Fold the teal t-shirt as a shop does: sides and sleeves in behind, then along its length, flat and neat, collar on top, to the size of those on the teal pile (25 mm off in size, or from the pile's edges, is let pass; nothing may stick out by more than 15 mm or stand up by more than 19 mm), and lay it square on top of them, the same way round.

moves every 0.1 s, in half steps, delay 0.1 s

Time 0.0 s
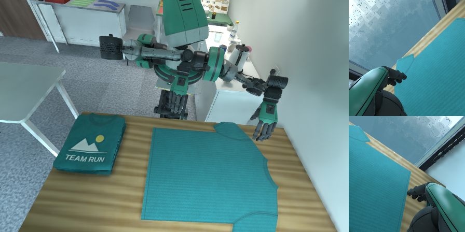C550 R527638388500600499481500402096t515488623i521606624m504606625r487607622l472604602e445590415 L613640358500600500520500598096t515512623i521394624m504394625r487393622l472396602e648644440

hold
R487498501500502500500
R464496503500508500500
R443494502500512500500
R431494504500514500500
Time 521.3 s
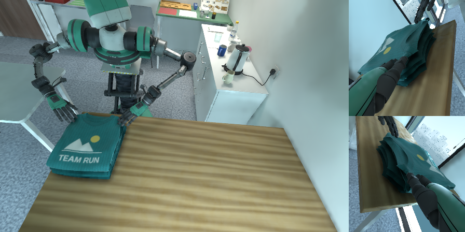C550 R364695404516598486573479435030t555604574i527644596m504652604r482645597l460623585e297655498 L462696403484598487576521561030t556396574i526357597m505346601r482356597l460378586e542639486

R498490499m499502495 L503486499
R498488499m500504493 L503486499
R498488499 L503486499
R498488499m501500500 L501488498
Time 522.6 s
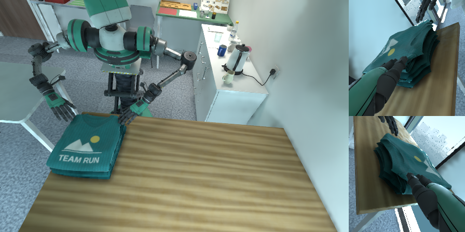C550 R364691403515598486572480434030t555604574i527644596m504653602r482645597l460623585e297654497 L463691403484598487575520563029t556396574i526357597m504347602r482356597l460378586e543637487

R500486500501506503500 L497484501501496498500
R500484500501506503500 L498484499501494498500
R499482497503506503500 L499482497503494499500
R499482497504506502500 L500482500503494497500
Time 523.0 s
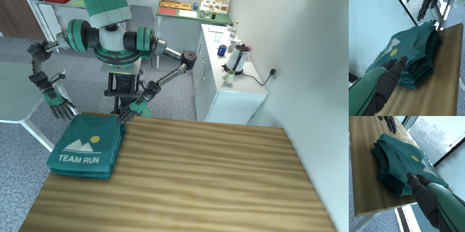C550 R364687403513598487570482431030t555604574i527644596m504653602r482645597l460623585e296653497 L462687403486598488573519566029t556396574i526357597m504347602r482356597l460378586e543637487

R501482498504506502500 L498482499503494497500
R500480500501506503500 L498480499502494496500
R500478500501506503500 L499478497501494498500
R499478497501508503500 L499478497501492498500
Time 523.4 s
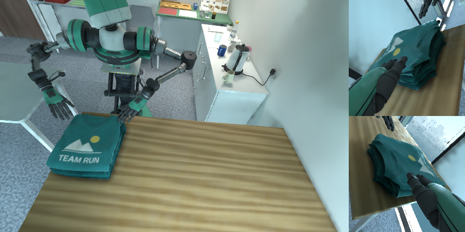C550 R364684403511599488567484428030t555604574i527644596m504653602r482645597l460623585e296652496 L462684403489599489570516569029t556396574i526357597m504347602r482356597l460378586e542636486

R500478496503508503500 L499480497503492497500e500490494
R499478497506510502500 L499478497503490497500
R500478496506512502500 L500478496505488498500
R500476496506514502500 L500478496505486498500
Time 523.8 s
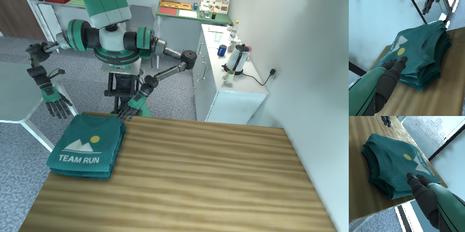C550 R363679402509599491562487423030t555604574i527644596m504653602r482645597l460623585e297652493 L462679402491599491565513575029t556396574i526357597m504347602r482356597l460378586e542635484

R499476493506516502500 L500476494506484496500
R497476490506516502500 L501474492506484496500
R498478488506516502500 L503476488506484496500
R496476488507516505500 L503478486507484499500
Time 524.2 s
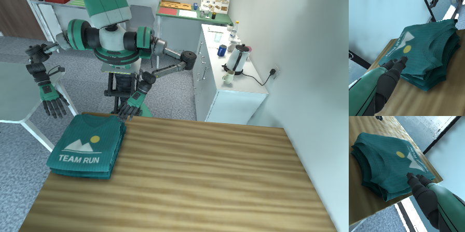C550 R363675401506600494553492416030t555604574i527644596m504653602r482645597l460623585e298653489 L463675401494600494557508582029t556396574i526357597m504347602r482356597l460378586e541634481

R497476486507516503500 L503478486507484499500
R495476485507516503500 L503476486506484496500
R496478483506516502500 L505476483506484496500
R495476481505516504500 L504478480506484496500
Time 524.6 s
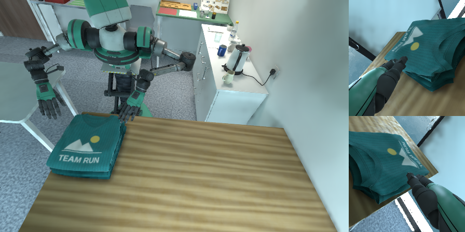C550 R362670398504600499543497410030t555604574i527644596m504653602r482645597l460623585e301653483 L464670398496600498547503588029t556396574i526357597m504347602r482356597l460378586e539634477

R495476481505516504500 L506480481506484496500
R496476479507516503500 L507478479506484496500
R496478479507516503500 L507478479505484498500
R494478478506516502500 L507478479505484498500
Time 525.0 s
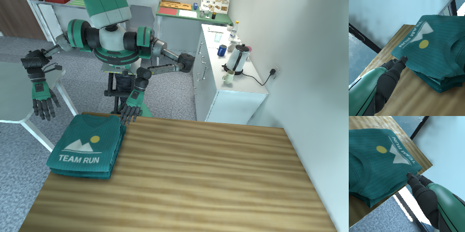C550 R361665394502600503532502405030t555604574i527644596m504653602r482645597l460623585e305653476 L465666394498600503537498593029t556396574i526357597m504347602r482356597l460378586e536634472

R494478478506514502500 L507480477505486498500
R494478478505514504500 L507478477505486498500
R495480476505514504500 L509480478506486496500
R495482476506514502500 L507482477506486496500
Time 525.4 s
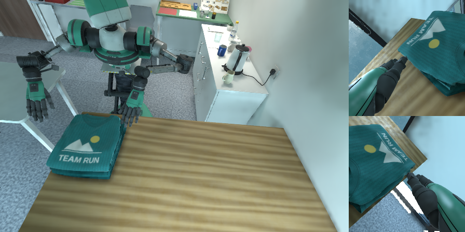C550 R360661389500600507522507403030t555604574i527644596m504653602r482645597l460623585e308652469 L466662389500600507527493596029t556396574i526357597m504347602r482356597l460378586e533633467

R493482475504514502500 L507482477505488498500
R494482478504512502500 L507482479503488497500
R493482480503512503500 L508482480503488497500
R495482481504510502500 L508486481503488497500
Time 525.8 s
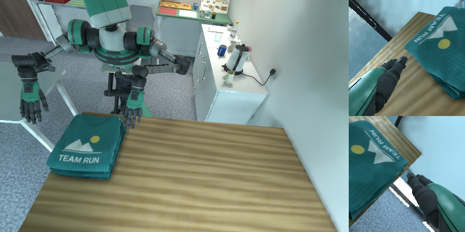C550 R358658385500599510513510401030t555604574i527644596m504653602r482645597l460623585e312650464 L468658385501599511518489598029t556396574i526357597m504347602r482356597l460378586e530631462

R495484481504510502500 L508486481503490499500
R495486481504510502500 L508488481503490499500
R496488483503508503500 L505488483503492499500
R497488486503506503500 L503490486503492497500e488486487
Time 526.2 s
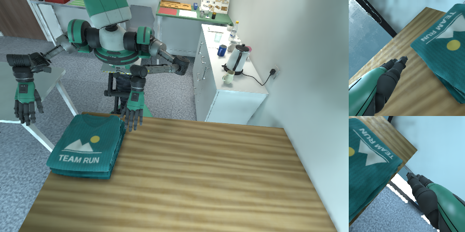C550 R357655381500599513507513401030t555604574i527644596m504653602r482645597l460623585e315647460 L469656381501599513511487599029t556396574i526357597m504347602r482356597l460378586e527630459

R497494492502504501500 L503492493
hold
hold
L500500500
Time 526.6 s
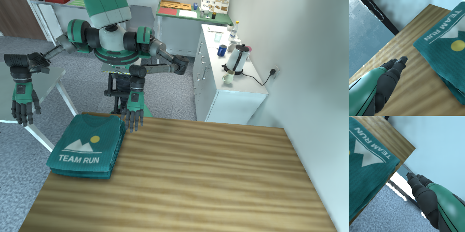C550 R357654380500599514505514401030t555604574i527644596m504653602r482645597l460623585e316647458 L470655380501599514509486599029t556396574i526357597m504347602r482356597l460378586e526629458

hold
R497506501498498499500
R495512502496496500500
R492516503494494500500
R491516505494494498500
